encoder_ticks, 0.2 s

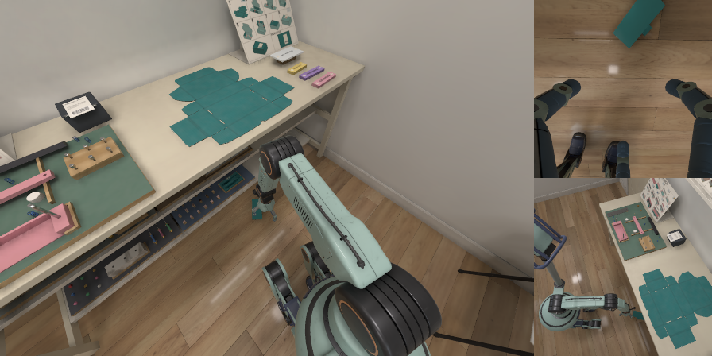R joints 0 68 87 -1 11 102, 467 -1 287, 0 0 -100, -20 -98 0, 116, tips 0 -66 146, 57 33 147, -57 33 147. Torso joints 13. Base. Head -26 56. Camera 88 179 1247, 51 -25 -83, -44 -90 0
2048,2822,3036,2040,2176,3214,116,0,-66,146,57,33,147,-57,33,147,13,0,0,2048,1752,2683

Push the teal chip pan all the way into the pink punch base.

2049,2895,2976,2044,2159,3277,117,0,-67,146,57,33,147,-58,34,147,13,0,0,2048,1753,2683
